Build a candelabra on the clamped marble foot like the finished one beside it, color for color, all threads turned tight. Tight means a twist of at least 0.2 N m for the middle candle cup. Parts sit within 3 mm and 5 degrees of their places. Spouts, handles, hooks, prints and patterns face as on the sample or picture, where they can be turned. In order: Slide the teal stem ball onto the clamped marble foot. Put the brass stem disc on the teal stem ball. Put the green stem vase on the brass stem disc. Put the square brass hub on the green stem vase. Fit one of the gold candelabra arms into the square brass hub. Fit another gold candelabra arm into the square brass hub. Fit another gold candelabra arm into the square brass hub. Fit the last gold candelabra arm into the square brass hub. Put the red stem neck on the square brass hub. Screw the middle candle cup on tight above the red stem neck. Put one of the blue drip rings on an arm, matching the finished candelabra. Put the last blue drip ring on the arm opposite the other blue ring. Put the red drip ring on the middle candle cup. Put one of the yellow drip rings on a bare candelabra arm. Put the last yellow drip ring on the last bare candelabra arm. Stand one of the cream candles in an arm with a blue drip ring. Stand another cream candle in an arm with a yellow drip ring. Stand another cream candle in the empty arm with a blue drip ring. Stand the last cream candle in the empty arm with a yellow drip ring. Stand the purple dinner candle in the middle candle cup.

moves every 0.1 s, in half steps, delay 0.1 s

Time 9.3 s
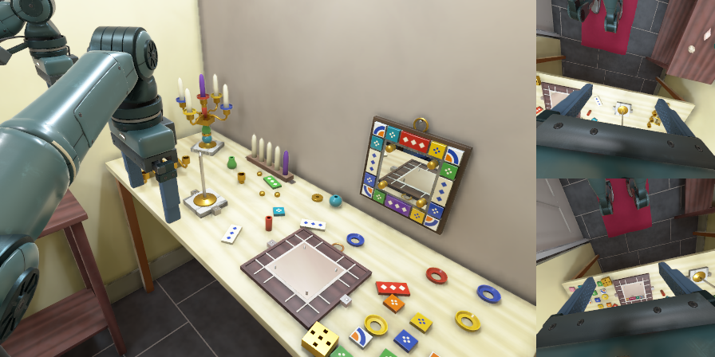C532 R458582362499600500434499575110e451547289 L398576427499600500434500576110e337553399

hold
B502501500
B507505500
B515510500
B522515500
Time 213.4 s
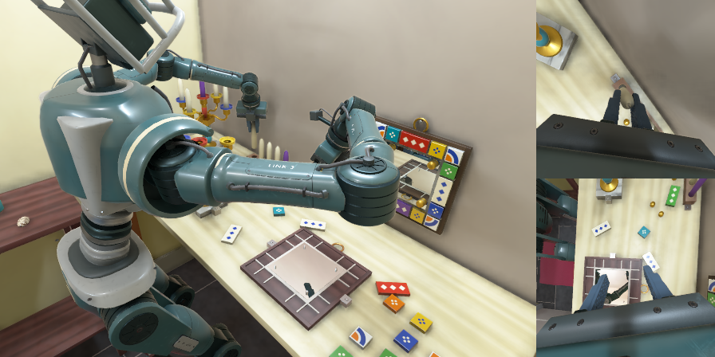C532 R532622443464590524556501583061e538573356 L491641568504595531599500487018e416572540

L486388442500476500500
L481396424501470501500
L479408413501466501500
L478420403501466501500
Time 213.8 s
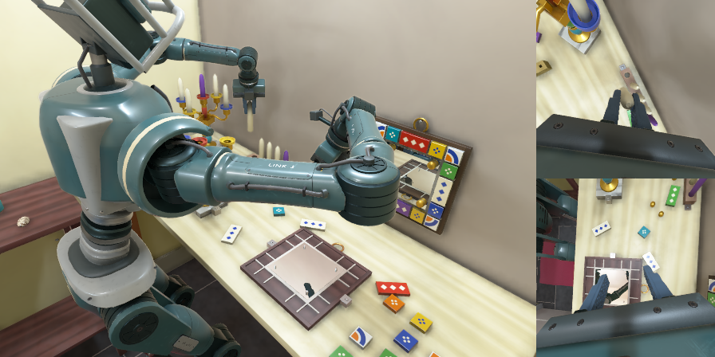C532 R532622443464590524556501583061e538573356 L487618552498595532600500508018e413558538

L478428395500466503500e508450479
L475438389500466503500e513452476
L474444382501466501500e519456474
L474454379501466501500e524460472
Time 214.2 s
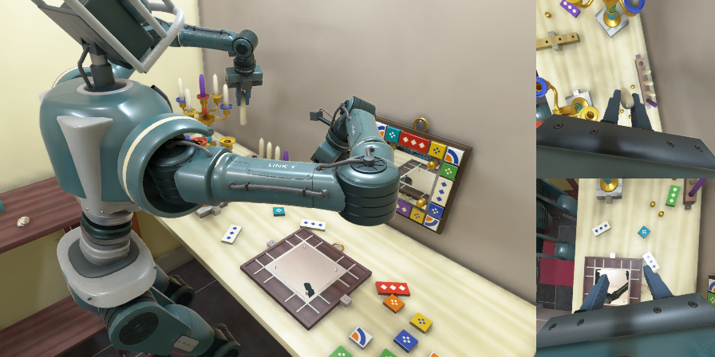C532 R532622443464590524556501583061e538573356 L482604529489594532595500533018e416548533

L473462375500466503500e527450461
L473470372499466501500e528442451
R500500500 L472476370499466501500e531448449
L472484370500470503500e536462450
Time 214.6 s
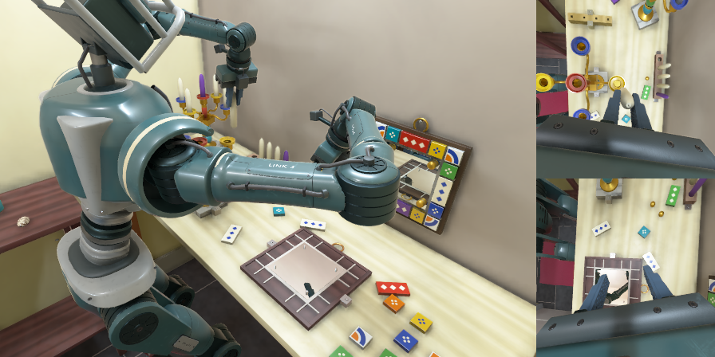C532 R532622443464590524556501583061e538573356 L476596502481594529584500555018e421537524

L473496372500474503500e541470450
L476510380499484501500e541480453
L479522396497492500500e538488459
L487532430
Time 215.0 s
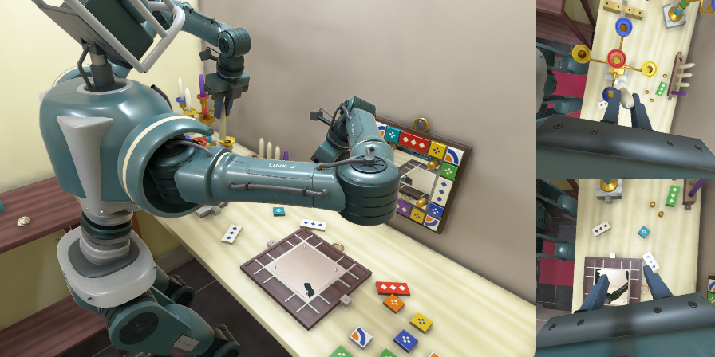C532 R532622443464590524556501583061e538573356 L470597477477593527576500565018e430532514

L494534464
L499528487
L500516497
L500506500500500500500
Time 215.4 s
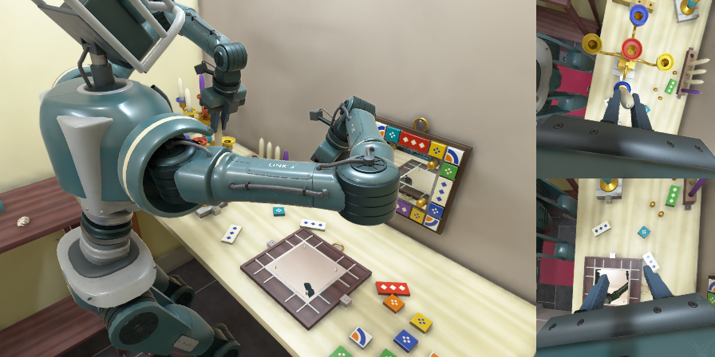C532 R532622443464590524556501583061e538573356 L469603472477594526576501566018e433534512

L500502500
hold
hold
L500512500503500500500
L499524499
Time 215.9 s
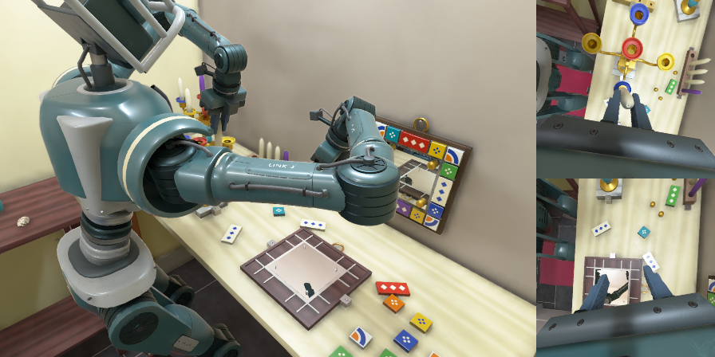C532 R532622443464590524556501583061e538573356 L469603472477594526575501566018e434534512

L499534499
L500536500
L503526500
L501512499
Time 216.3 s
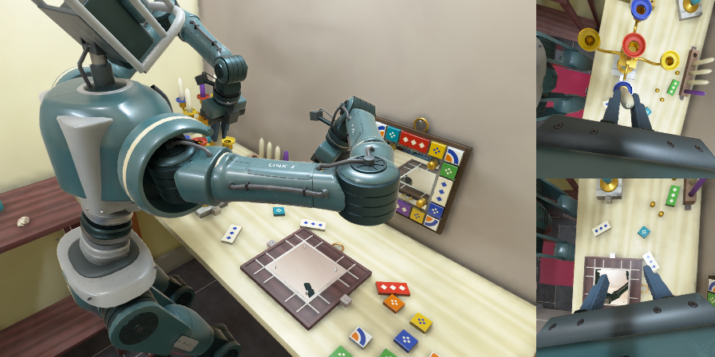C532 R532622443464590524556501583061e538573356 L469610472476593527576500566018e436537512

L501504499
L501504499
L501506499
L500510500
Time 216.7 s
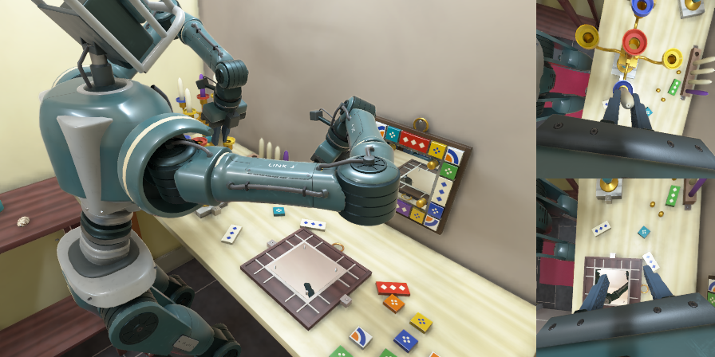C532 R532622443464590524556501583061e538573356 L470612472476593527576500566018e437537512

L499514499
L500516500e506500495
L500522500
L501526499501500501500
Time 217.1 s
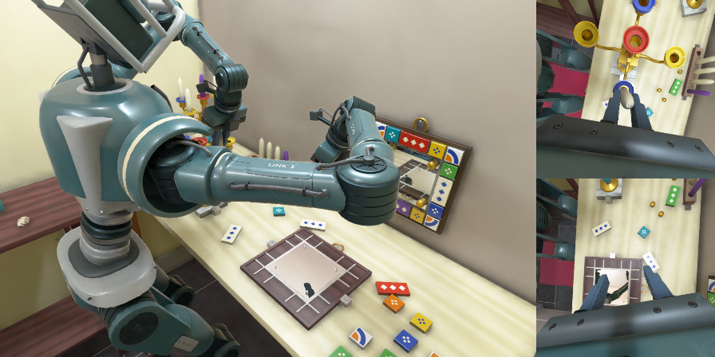C532 R532622443464590524556500583061e538572356 L470614472476593527575500566018e438538512

L501526499
L501524499501500501500
L500516500
hold
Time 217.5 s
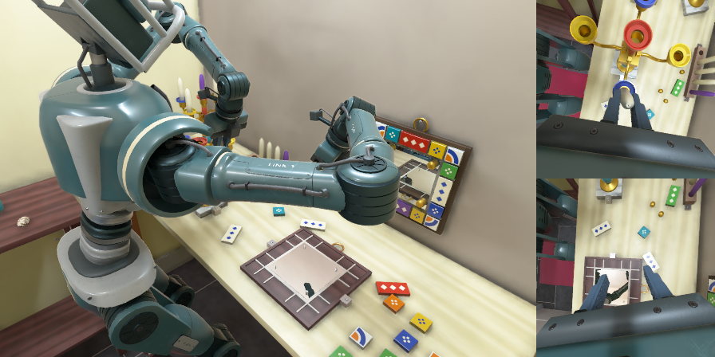C532 R532622443464590524556500583061e538572356 L470618471475593529575500566018e440539510

hold
L497506506494500497500
L494502508490500493500
L493498510489500491500
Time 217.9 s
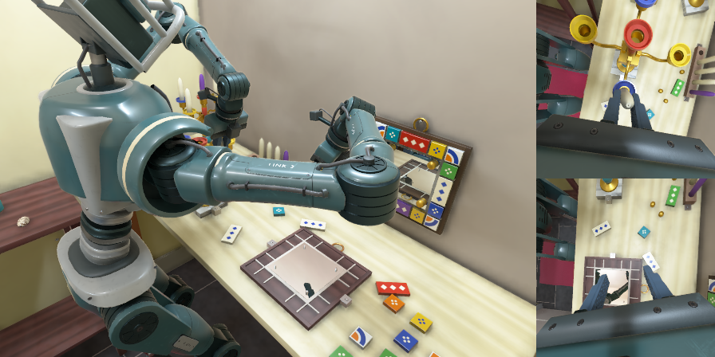C532 R532622443464590524556500583061e538573356 L469618472477594527575500566018e438539513

L491494508489500491500
L494496505
L497498503499500499512
hold
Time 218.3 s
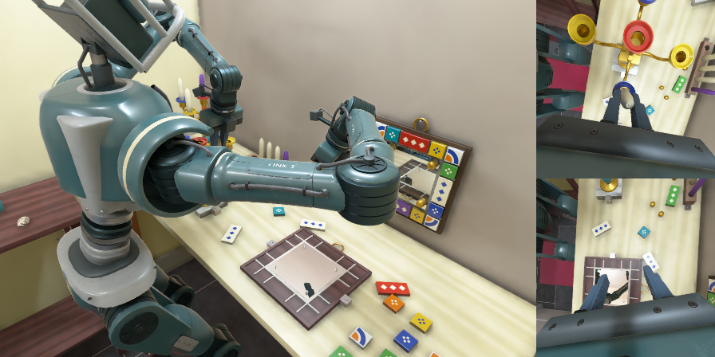C532 R532622443464590524556501583061e538573356 L468617473482596521575500566018e434539517

hold
hold
L500496500
L500486500
